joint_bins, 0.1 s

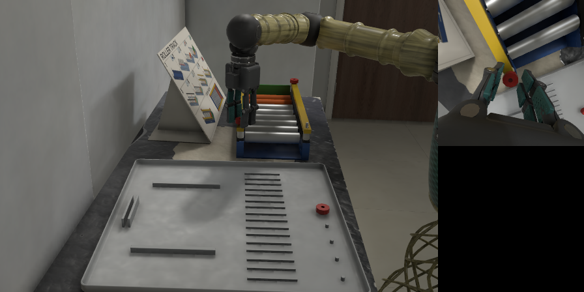R joints 91 55 98 118 -85 -98 -161, 643 -221 876, 0 0 -100, -70 72 0, 38. Torso joints 478. Base. Camera 720 989 1335, -1 -91 -41, -100 1 1

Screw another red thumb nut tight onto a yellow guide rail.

128 128 128 128 128 128 128 86 128 128 128 128
